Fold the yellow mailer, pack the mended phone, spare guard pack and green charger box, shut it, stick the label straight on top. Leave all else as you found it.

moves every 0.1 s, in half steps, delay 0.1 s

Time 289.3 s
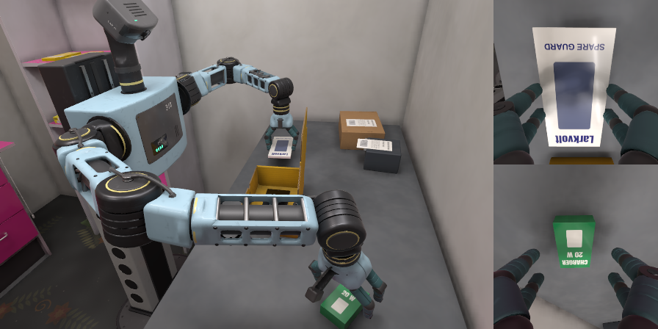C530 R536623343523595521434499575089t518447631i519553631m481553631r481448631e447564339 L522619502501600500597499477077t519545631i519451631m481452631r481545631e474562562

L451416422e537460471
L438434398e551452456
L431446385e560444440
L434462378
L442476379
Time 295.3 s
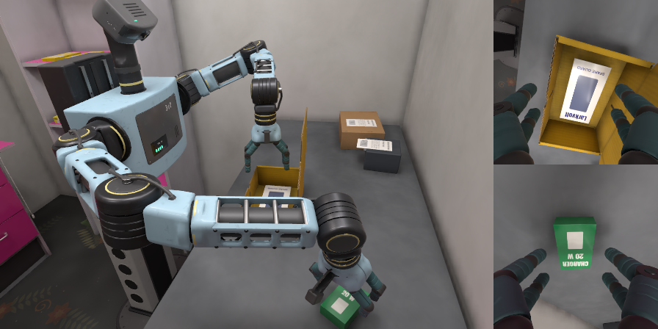C530 R536624343522595521434499575074t518455631i519545631m481545631r481455631e447564339 L502607445498600496599503512097t519557631i519443631m481443631r481557631e500544524

R498530500 L471500636494414513500
R498534500 L486500629495412515500
R498534500 L501500626495412515500
R498530500 L518498627495412515500
R496526501 L532494628494414513500
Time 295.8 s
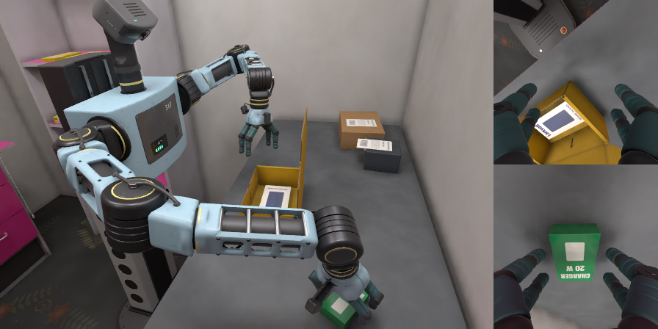C530 R536630343522595521434499575075t518454631i519546631m481546631r481455631e448567339 L500607470494599488576513563097t519557631i519443631m481443631r481557631e487550548

R498520500500500498500 L543488632496416513500
R498514500 L549486627496420511500
L536490591498444509500
L518496550501470504500
hold
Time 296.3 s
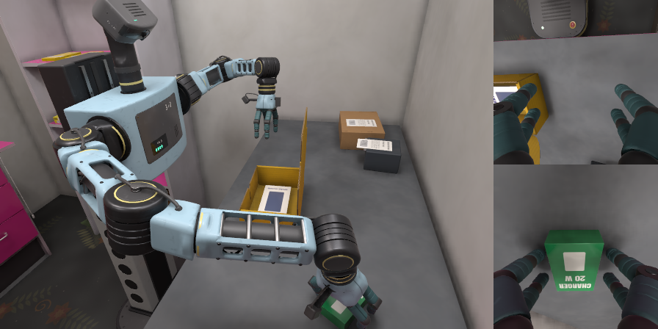C530 R536634343523595521434500575075t518454631i519546631m481546631r481455631e448569340 L508605494494598479531521593097t519557631i519443631m481443631r481557631e466564566

hold
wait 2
Rt501499501
hold
L499498496
hold
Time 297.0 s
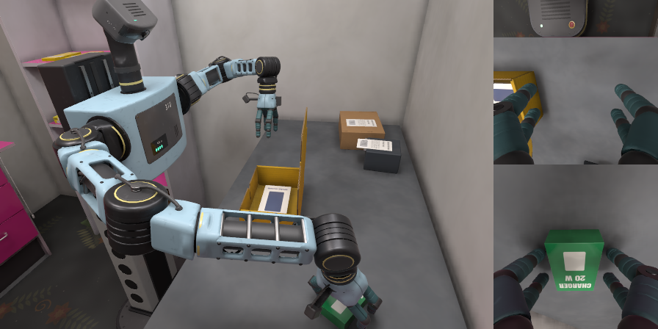C530 R536633343523595520434500575075t519454631i519546631m481546631r481455631e448569339 L509605495495598481530520593097t519557631i519443631m481443631r481557631e466564566

Rt500499500
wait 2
Rt500503500i500495500m500495500r500504500
hold
Rt500504500i500495500m500495500r500504500
Ri500495500m500495500r500504500
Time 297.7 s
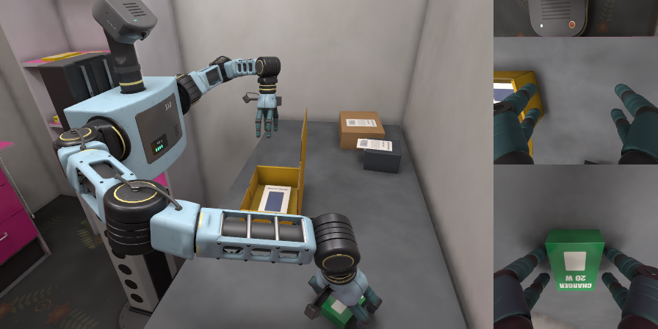C530 R536633343523595520434500575072t519455631i519544631m481542631r481457631e448569339 L509605495495598481530520593097t519557631i519443631m481443631r481557631e467563566

Rt500504500i500495500m500495500r500504500
Rt500504500i500495500m500495500r500504500
Rt500504500i500495500m500495500r500504500
Rt500505500i500495500m500495500r500505500
Ri500495500m500495500r500505500
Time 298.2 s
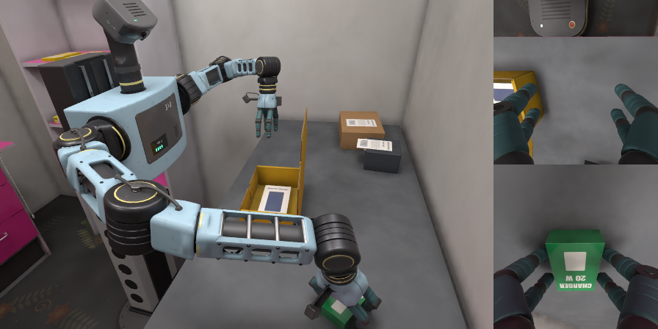C530 R536633343523595520434500575065t518458631i519539631m481535631r481463631e448569339 L509605495495598481530520593097t519557631i519443631m481443631r481557631e467563566

Rt500505500i500499500m500495500r500505500
Rt500505500m500499500r500500499
Rt500505500
Rt500505500i500501500
Rt500505500
Rt500505500
Rt500501500i500497500m500497499r500503500
Rt500504500i500491500m500492499r500508500
Rt500508499i500486499m500487498r500514499
R496498501t500509499i500486499m500486498r500514498
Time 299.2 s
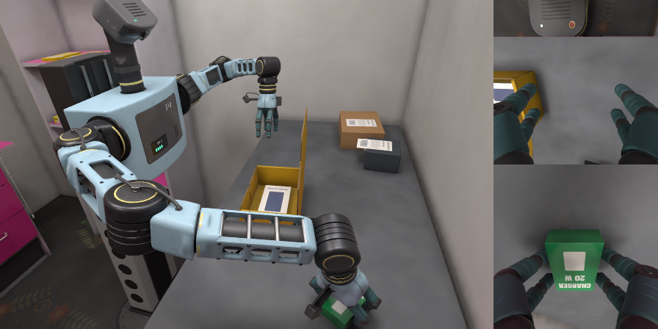C530 R536633343523595520434500575055t518464631i519536631m481532631r481465631e448569339 L509605495495598481530520593097t519557631i519443631m481443631r481557631e467563566

R498492500m500486497r500514498
R498466500i500491499m500485497
R498424500
R496388501
R496368501
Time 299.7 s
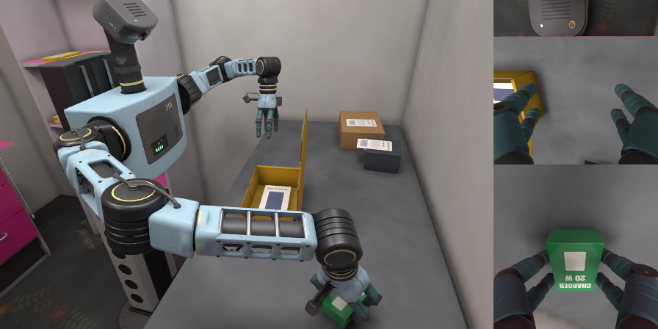C530 R536626342523595521434500575050t518466631i519533631m481532631r481466631e447565338 L509605494494598481530520593097t519557631i519443631m481443631r481557631e467563566

R498388502
R498430502
hold
hold
hold
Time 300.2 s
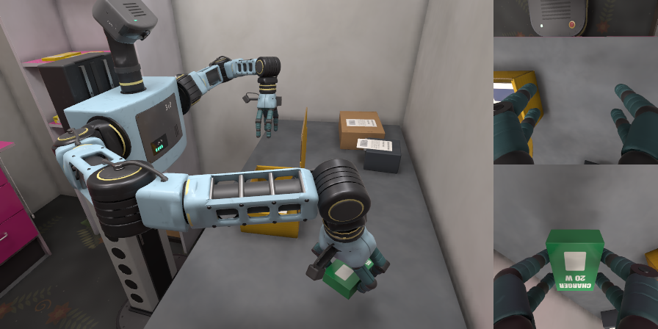C530 R536609343523595521434500575050t518466631i519533631m481532631r481466631e447559339 L509605494495598481530520593097t519557631i519443631m481443631r481557631e467563566

hold
B496501502
B484501508
B470502514
B464503516
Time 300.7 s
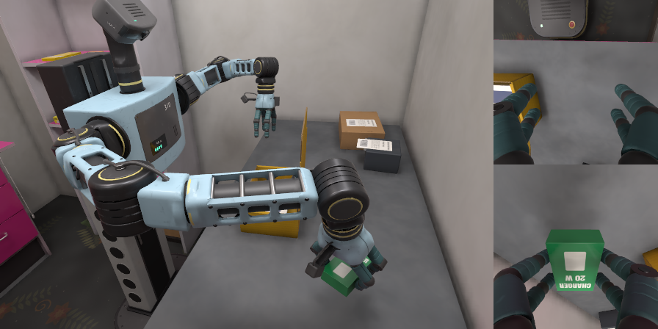C530 R533610348522595521432499574050t518466631i519533631m481532631r481466631e443559342 L503605499494598481528520594097t519557631i519443631m481443631r481557631e458564570

B469503513
B483501507
R509510495
hold
hold
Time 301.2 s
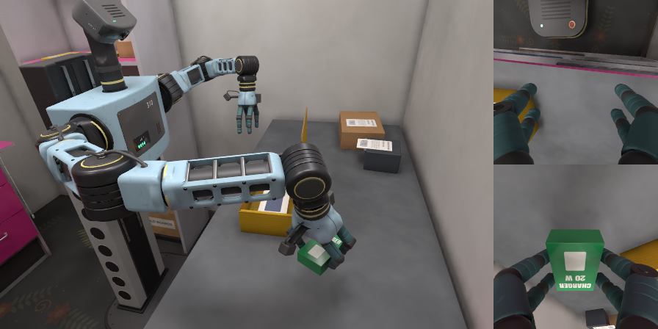C530 R528610354522595522430499572050t518466631i519533631m481532631r481466631e438559347 L493605504495598480525520595097t519557631i519443631m481443631r481557631e448563574

hold
hold
hold
hold
hold
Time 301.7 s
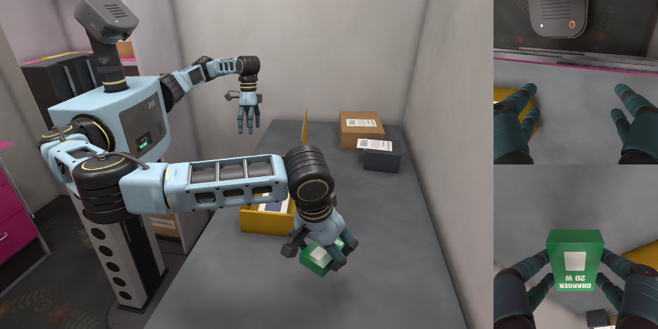C530 R527609354522595522430500572050t518466631i519533631m481532631r481466631e438559346 L493605505496598480526520595097t519557631i519443631m481443631r481557631e448563574

hold
hold
R452490517
R410482533
R379476545
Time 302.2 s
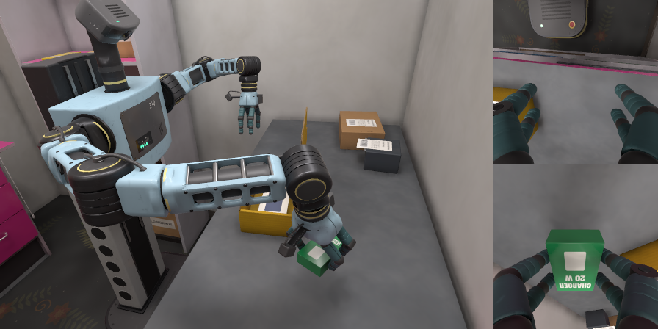C530 R522608356522595521431500572050t518466631i519533631m481532631r481466631e432558341 L493605505495598480526520595097t519557631i519443631m481443631r481557631e447563574

R374476554
R388478568502492502500
R409482584502484502500
R434486604502472502500
R454490620500462502500
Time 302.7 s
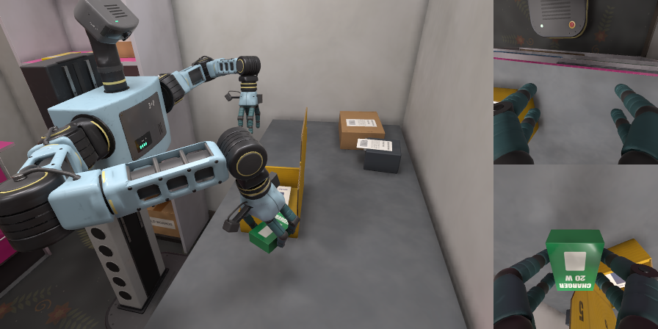C530 R500604371521595523426501567050t518466631i519533631m481532631r481466631e416557333 L493605505495598480526520595097t519557631i519443631m481443631r481557631e448563574

R471492635500454502500e541484520
R484496644500450502500
R497500648500450500500
R507504648502452500500
R521510636502460500500
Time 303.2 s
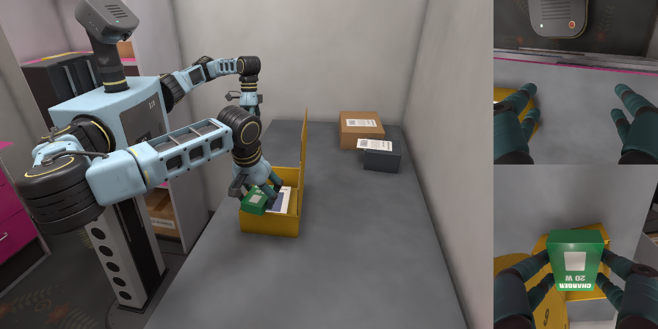C530 R497604401512595528407501538050t518466631i519533631m481532631r481466631e429554340 L493605505495598480526520595097t519557631i519443631m481443631r481557631e448563574

R536518622502472500500
R556530609502482500500
R568534597
R554528567
hold
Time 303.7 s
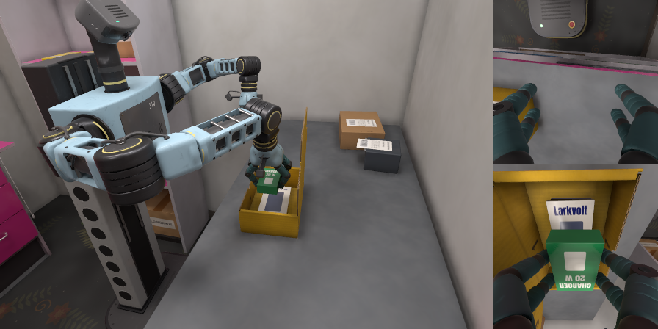C530 R508610424507595530403499524050t518466631i519533631m481532631r481466631e446556356 L493605505495598480526520595097t519557631i519443631m481443631r481557631e448563574

R508504511
R498498500500500498500
R498498498
hold
R500506500
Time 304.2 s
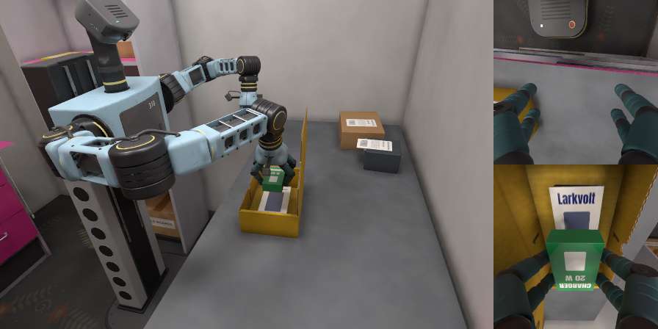C530 R509610425507595530403500524050t518466631i519533631m481532631r481466631e447557358 L493605505495598480526520595097t519557631i519443631m481443631r481557631e448564574

R499518504
R499542504
R498566502e507522505
R498574500
R498560498
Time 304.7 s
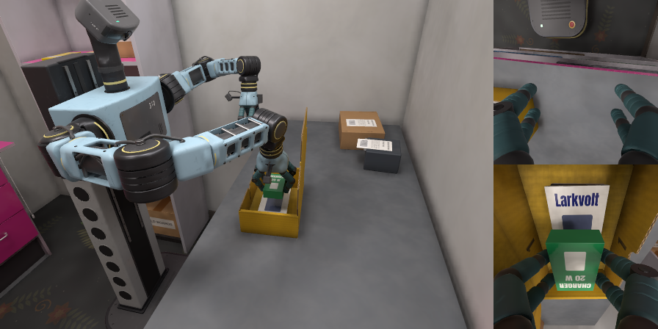C530 R509620426507595529403500524050t518466631i519533631m481532631r481466631e448560358 L493605505495598480525520595097t519557631i519443631m481443631r481557631e448563574

R498540498
R498530498
R498522498
R498516498
R498508498
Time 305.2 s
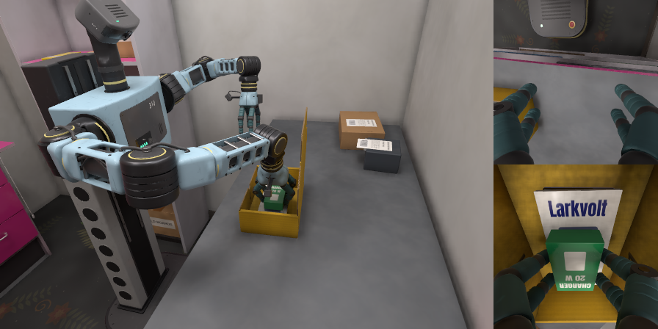C530 R509627426507595530403500524050t518466631i519533631m481532631r481466631e449563359 L493605505495598480526520595097t519557631i519443631m481443631r481557631e448563574

hold
R498500498
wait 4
R495498497
hold
hold
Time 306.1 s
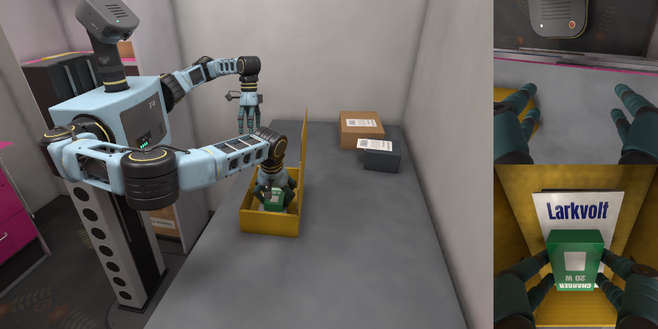C530 R509628426508595530403500524050t518466631i519533631m481532631r481466631e449563358 L493605505495598480526520595097t519557631i519443631m481443631r481557631e448563574

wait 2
R498496498t500503500i500496499m500493499r500507499
R498492498t500499500i500499500m500499500r500499500
Rt500498500i500502500m500502500r500498500
Rt500496500i500504500m500504500r500496500
Rt500492500i500509500m500510500r500493500
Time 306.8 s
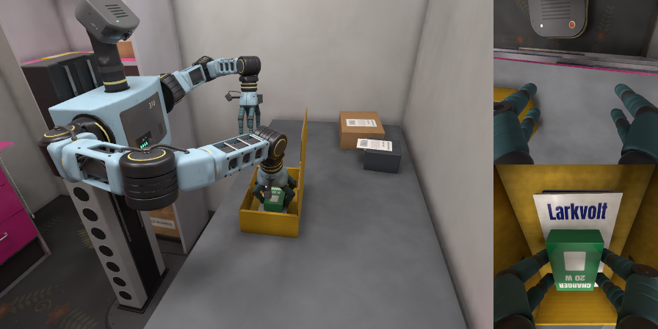C530 R509627426508595530403500524053t518465631i519534631m481533631r481464631e449563358 L493605505495598480526520595097t519557631i519443631m481443631r481557631e448563574

Rt500493500r500493500
Rt500496500m500506500r500496500
Ri500502500
hold
hold
R498454498 Lt500488500i500512500m500513500r500488500
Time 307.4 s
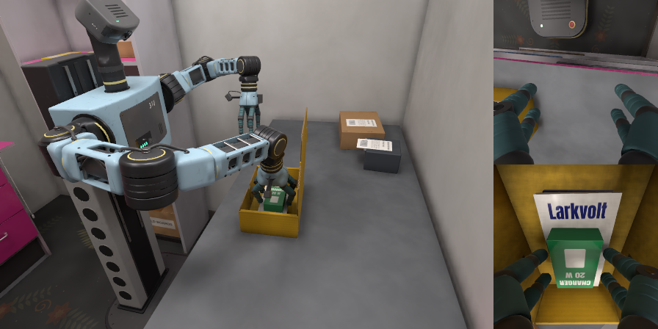C530 R509627426508595530403500524068t518458631i519542631m481542631r481458631e449563358 L493605505495598480526520595097t519557631i519443631m481443631r481557631e448563574

R495410497
R488390486 Lt500488500i500512500m500512500r500488500
R473402469498502500500 Lt500489500i500512500m500512500r500489500
R451432436494504503500 Lt500488500i500512500m500512500r500488500
R432460409492506503500 Lt500488500i500512500m500512500r500488500
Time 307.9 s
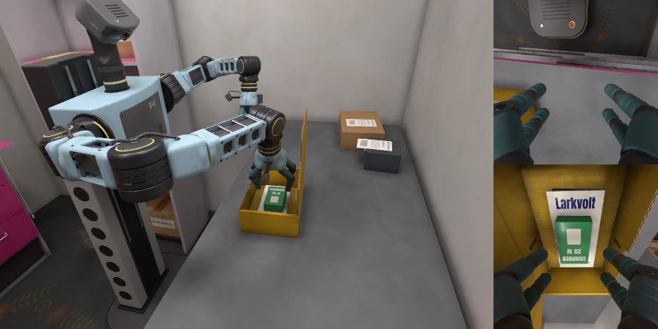C530 R506610423508595529403501525068t518458631i519542631m481542631r481458631e444555353 L493605505495598480526520595065t519540631i519459631m481459631r481542631e448563574

R428476393491508505500 Lt500488500i500512500m500512500r500488500
R436480388491508505500 Lt500488500i500512500m500512500r500488500
R453474385489508506500 Lt500495500i500512500m500511500r500488500
R475468382489508506500e444486463 Lt500494500i500505500m500505500r500494500
R497462377489508506500 Li500505500m500504500r500495500
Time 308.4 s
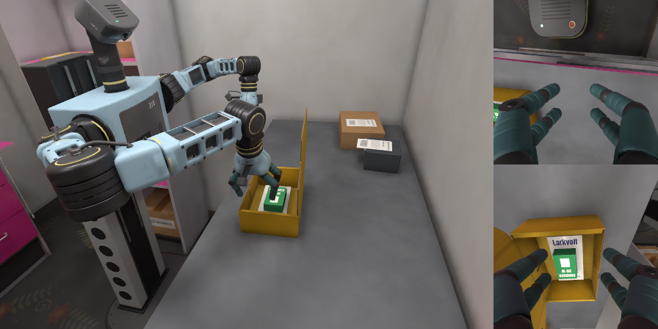C530 R494604400508597522405500530068t518458631i519542631m481542631r481458631e429553340 L493605505495598480526520595033t519525631i519476631m481476631r481525631e448563574

R512460373491508505500 Lt500491498i500511497m500511497r500489497
R522460372491506505500 Lt500498500i500502500m500501500r500498500
R527462377491506505500 Lt500501500m500500501
R520474412 Lm500497501r500503501
R510486454
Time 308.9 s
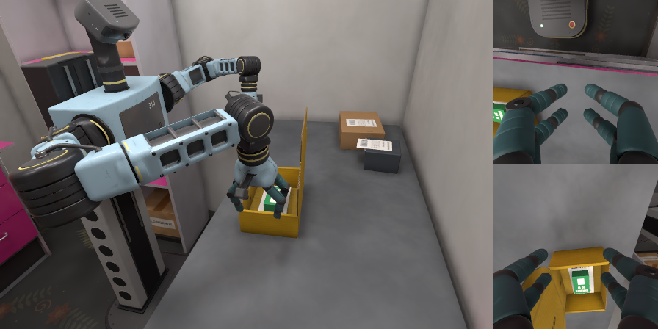C530 R498596374505599516406499535068t518458631i519542631m481542631r481458631e424551338 L493605505495598480526520595023t519520631i519480631m481480631r481520631e448563574

hold
R499498496
hold
hold
Rt500512500i500488500m500488500r500512500 L507458493500506498500t500501500i500499500m500499500r500501500
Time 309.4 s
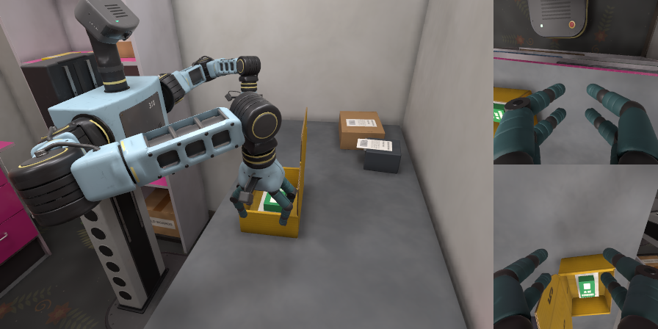C530 R499595370504599515407499536068t518458631i519542631m481542631r481458631e425551338 L493605505495598480526520595026t519521631i519479631m481479631r481521631e448563574

L518420485500514498500
Rt500512500i500488500m500488500r500512500 L535406475499528494500
Rt500512500i500488500m500488500r500512500 L549422463499542492500
Rt500504499i500494499m500493499r500507499 L568450450500562488500
Rt500515496i500477493m500477493r500523493 L582474440500578486500
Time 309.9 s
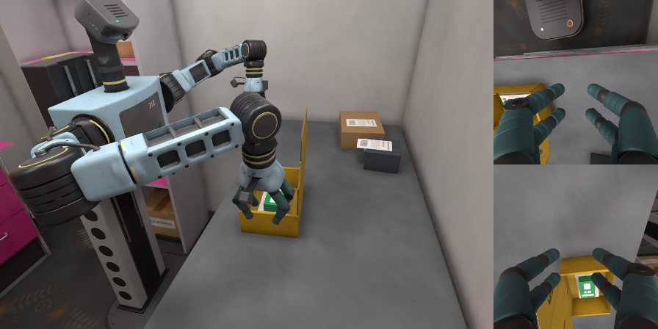C530 R499595370505599514407499536037t518474631i519527631m481527631r481473631e425551338 L500590500495598481543519588027t519522631i519478631m481478631r481522631e455557570

Rt500504500i500494499m500494499r500506499 L592492434499588482500e578458426
Rt500515495i500478492m500478492r500522492 L595498432497592482500e575462419
Rt500496502i500507503m500507503r500493503 L595498432497594480500
R502498500m500508503 L595498432497594480500
R526498498 L599500427497592480500
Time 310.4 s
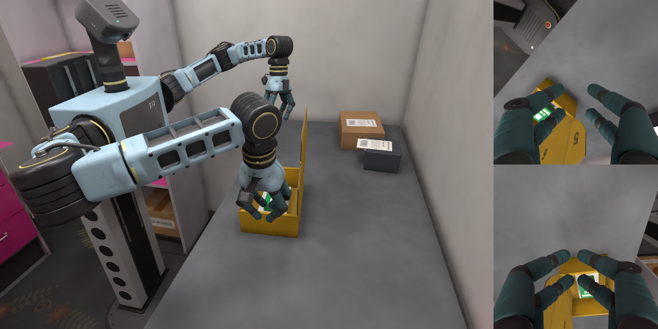C530 R499595370505599514407499536019t518481630i519516629m481516629r481484629e425551338 L522588485494599484592511537027t519522631i519478631m481478631r481522631e474548550

R554500494 L602508425497586480500
R576500493 L590528435498572484500
R581500499502500498500 L569546446496552486500
R563500529511502494500 L532542441489530492500e522516453
R543502565521502489500 L500526425477514495500e512514474
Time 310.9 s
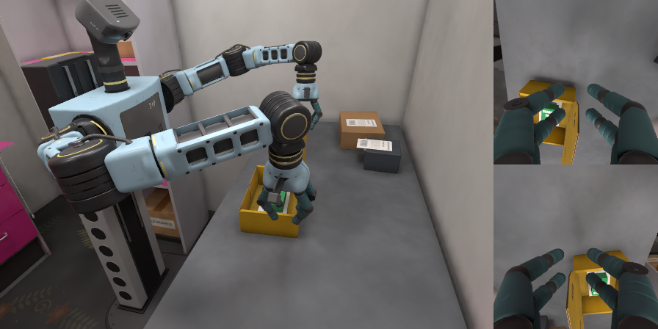C530 R513595370504598517407498536028t518478631i519522631m481521631r481478631e436551346 L539594471496599483599503490027t519522631i519478631m481478631r481522631e485550532

R526502583527502488500 L480512414470504500500
R520504584527500488500 L476506417470500502500
R512502559519500491500 L482504442478498501500
R506502531511500494500
hold
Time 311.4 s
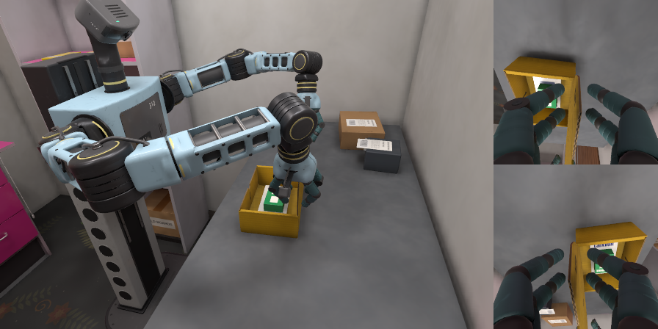C530 R518596385511594532407499536028t518478631i519522631m481522631r481478631e438554347 L536596456495594467599501488027t519522631i519478631m481478631r481522631e486552530

hold
hold
hold
R498500500500496500500t500505500i500495500m500495500r500505500 L500500500500504500500t500495500i500505500m500505500r500495500
R498498500500494500500 L500500500500508500500
R498498500t500505500m500495500r500505500 L498498500500508500500t500495500i500505500m500505500r500495500
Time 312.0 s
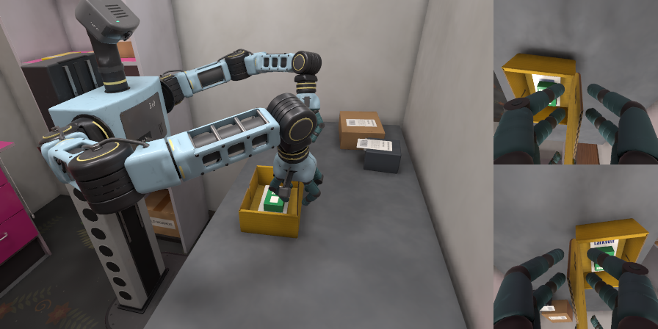C530 R518596385511594532407499536026t518479631i519521631m481521631r481479631e438554347 L536596456495594466599501487026t519521631i519479631m481479631r481521631e486553530

Rt500505500i500495500m500495500r500505500 L498498500t500495500i500505500m500505500r500495500
Rt500505500i500495500m500495500r500505500 Lt500495500i500505500m500505500r500495500
Rt500505500m500495500r500505500 Lt500495500i500505500m500505500r500495500
Rt500505500i500495500m500495500r500505500 Lt500495500i500505500m500505500r500495500
Rt500505500i500495500m500495500r500505500 Lt500495500i500505500m500505500r500495500
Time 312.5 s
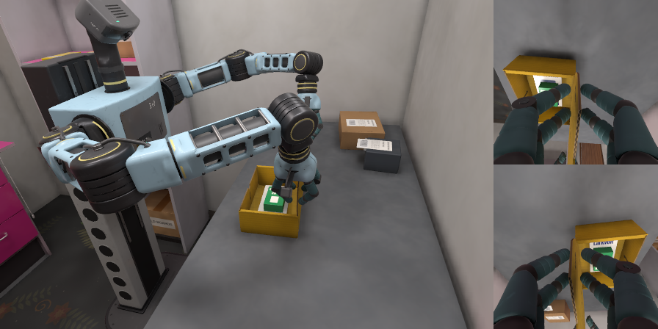C530 R518596385510594533406499533010t518487631i519513631m481513631r481487631e439554348 L536596456494594467599501484008t519512631i519487631m481487631r481513631e486553530

Rt500505500i500495500m500495500r500505500 Lt500495500i500505500m500505500r500495500
R496500503500502500500t501500500i500495500m500495500r500505500 L496500501500498500500t500499500i500505500m500501500r500495500
R492500503500512500500i500495500m500501500r500505500 L490500501500488500500t500499499i500501499m500502499r500499499
R487500506500524500500t500502499i500499499m500498499r500501499e484488488 L484500502500474500500t500487493i500518490m500520490r500482490
R479498509500544500500t500515493i500483491m500480490r500518490e475488479 L478498503500456500500t500475485i500533476m500535476r500467476
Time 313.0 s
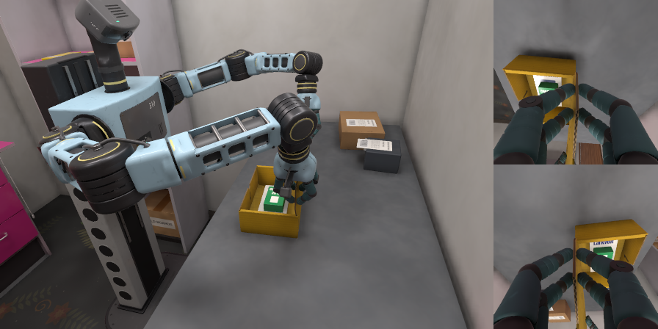C530 R518596385511594532406499535001t519490631i519507631m481509632r481492632e438554347 L536596456494594467599501486001t519509631i519492631m481490631r481507631e486553530

R476498514498562500500t500526485i500469477m500464475r500533476e466484476 L472498502500438500500t500469478i500541464m500543462r500460464
R473498520498580500500t500532477i500460464m500456461r500541463 L467496497500420500500m500542463r500461465e482474531
R471496524500592500500t500531478i500461465r500540464 L464496491500406500500t500471479i500539465r500462466
R474496532500604500500t500530479m500458462 L462496485500396500500
R479498535500610500500 L462498477500390500500
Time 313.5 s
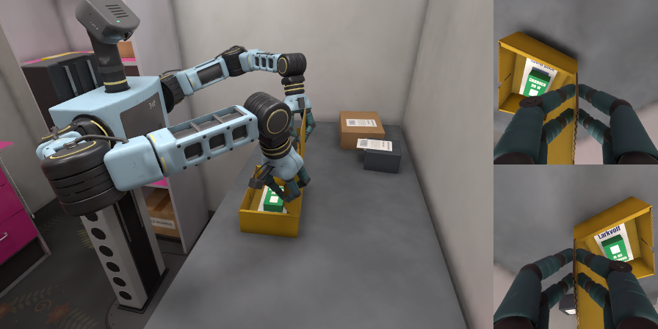C530 R513596388526594521438500578000t519493630i519505630m481507631r481495630e430549342 L530596456513594469592500539000t519507630i519495630m481493630r481505630e482548538

R486498540500614500500 L466498473500386500500e501460464
R492498542500614500500 L471498466500386500500e506456441
R498498541500610500500 L479498465500390500500e510458426
R503498538500602500500 L485498464502398498500e509464420
R507498533498586498500 L490498469502414498500e509474420
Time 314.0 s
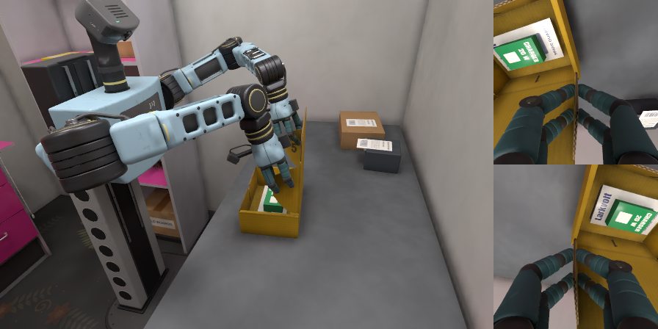C530 R511596395533594498507500600000t519493630i519505630m481507631r481495630e434543347 L525596451530594486541500591000t519506630i519495630m481493630r481505630e482541531

R508498527498568498500 L492498475502430498500e504482431
R505496518500544498500 L495496482500456500500
L497496490500478500500
hold
hold
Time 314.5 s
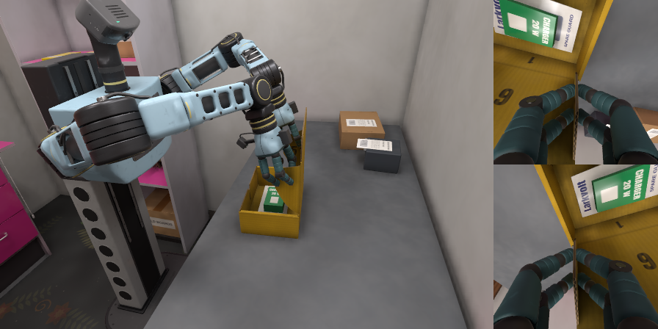C530 R512596399529594483551500586000t519493630i519505630m481507631r481495630e441539356 L524596447533594502495500600000t519506630i519494630m481493630r481505630e483537519

hold
R497498492500480500500t500523486i500468476m500465474r500533475 L496498503500516500500t500477486i500532476m500534475r500468476
R496498484500460500500t500508496i500488493m500487493r500513493 L497498508500536498500t500492496i500512494m500513494r500488494
R492498475500436500500t500499500i500501500m500501500r500499500 L499498518500560500500t500501500i500499500m500499500r500501500
R488498471500420500500t500497500i500503500m500503500r500497500 L500498526500578500500t500503500i500497500m500497500r500503500
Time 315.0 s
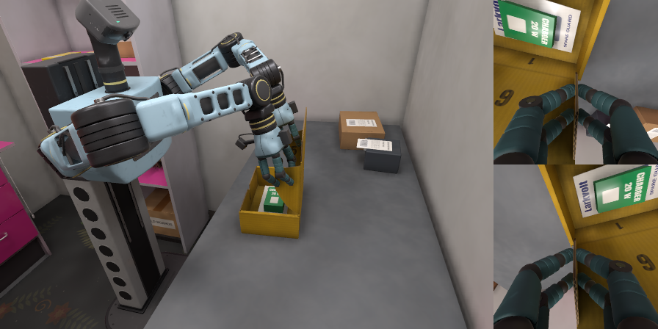C530 R512596398530594487540500592000t519492630i519506630m481507631r481494630e438541352 L524596447533594498506500600000t519507630i519494630m481492631r481506630e483538523

R481498468500414498500t500495500i500505500m500505500r500496500 L497498537500586500500t500504500i500495500m500495500r500504500e491526576
R473500467500416498500t500483500i500519500m500518499r500481499 L492498542500584500500t500512500i500486500m500487500r500513500e485526579
R458498463500428500500t500468499i500529501m500528500r500471500 L481500551500572500500t500514500i500488500m500489500r500513500e479524580
R444500461500442500500t500473500i500524501m500523500r500475500 L468500559500558500500i500491500r500509500
R436500463500460500500t500488500r500485500 L460500562500540500500t500503500m500497500
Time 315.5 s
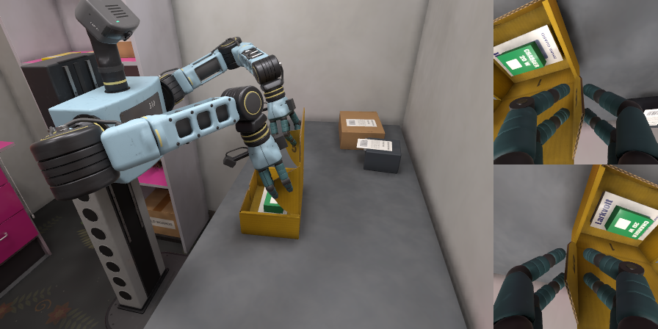C530 R507596391533594506483500598043t519468631i519527631m481528631r481473631e426547340 L522596455527594480560500580024t519521630i519481630m481481631r481519631e480544540

R437498467502476502500t500500501 L458492559500526500500t500499501i500499501
R450488475520494509500i500503500 L465456541508526497500t500498501
R465478483539506519500 L477418521515532492500i500500501
R478470485552514525500 L486390504519538489500t500499500e493456481
R482468486558518526500 L495384493522540487500e499448466
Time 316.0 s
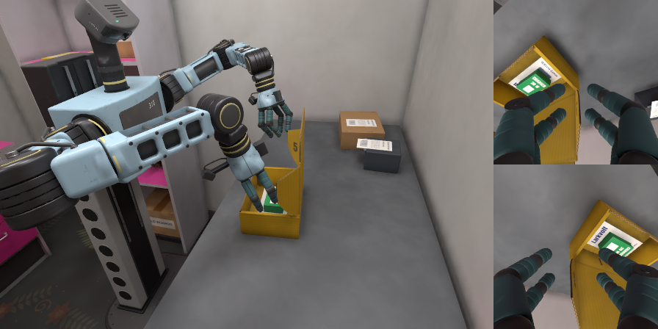C530 R497594386529594519471490595057t519463631i519536631m481536631r481463631e417550334 L516590464524594477576496565026t519522631i519479631m481479631r481520631e475544548

R482466488559518528500 L505390475524546484500e507446447
R482466488559518528500 L516402459526552484500e514450427
R484468488560518526500 L530416439528558482500e521454406
R484470488560518526500 L540428426529560480500e521458394
R482470488560518526500 L544436415529562478500e518464384
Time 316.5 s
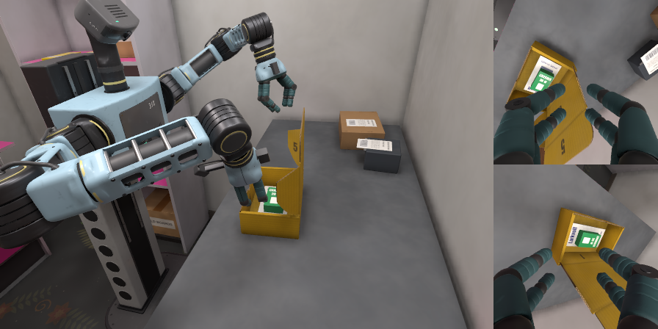C530 R493586384515580558492442581058t519463631i519537631m481537631r481463631e411556331 L519566457528595485593477528026t519521631i519479631m481479631r481521631e477532532

R482470490556516524500 L546446409529560478500e511472379
R487478494539512517500 L541464401525556480500e507482376
R492488497521506509500 L534486400522548483500
L522516426514532488500
L511538462
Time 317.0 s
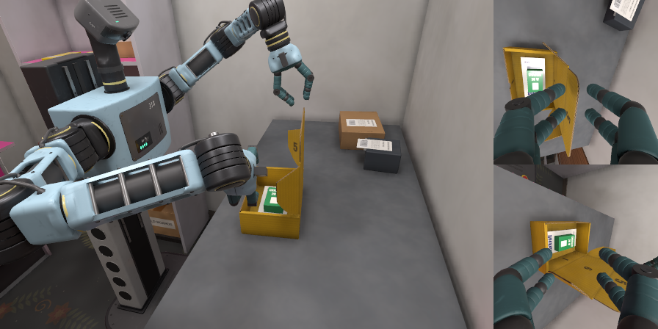C530 R490582382511560579508420560058t519463631i519537631m481537631r481463631e408559330 L528558437535593491592464483026t519521631i519479631m481479631r481521631e479528508

L505552489
L500550502
R499498504 L499536504
hold
hold
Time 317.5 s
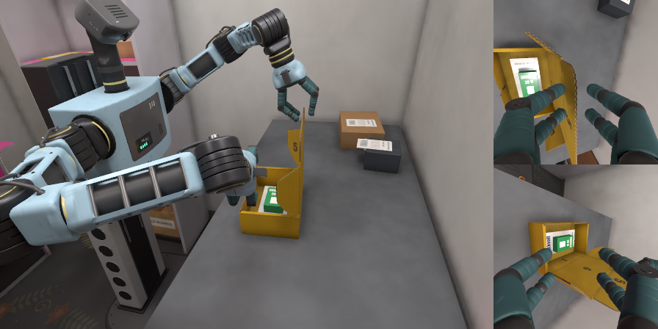C530 R490581383511560579508420560058t519463631i519537631m481537631r481463631e408559330 L529567434537593491590462478026t519521631i519479631m481479631r481521631e481531508

hold
hold
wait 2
R499498504
R499500506 L499500504
hold
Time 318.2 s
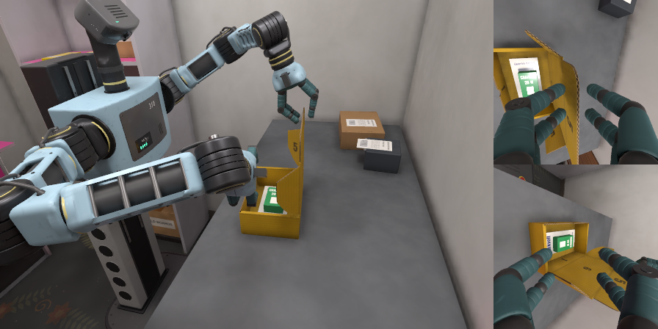C530 R490582382511560579508420560058t519463631i519537631m481537631r481463631e408559330 L529567434537593491590462478026t519521631i519479631m481479631r481521631e481532509

R499500506
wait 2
L498498502
Lt500496500i500506499m500504500r500497500
R498498502 L496498503500498500500t500495500r500496500
L492498503t500495500i500506500m500504500
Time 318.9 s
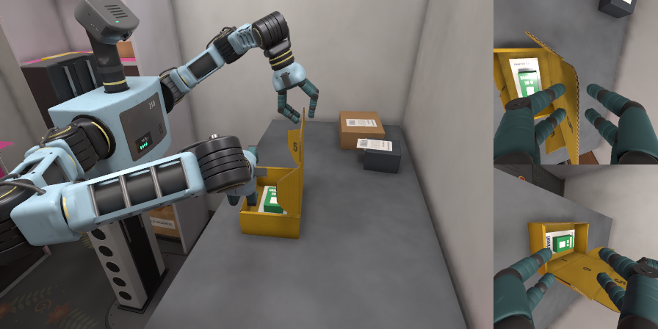C530 R490582383511560579508420560058t519463631i519537631m481537631r481463631e409559330 L529567434537593491590462478024t519520631i519480631m481480631r481520631e481532509

Lt500495500i500505500m500504500r500496500
L494498503500498498500t500495500i500504500m500504500r500496500
Lt500495500i500505500m500504500
Lt500495500i500505500m500504500r500496500
Lt500495500i500505500m500504500
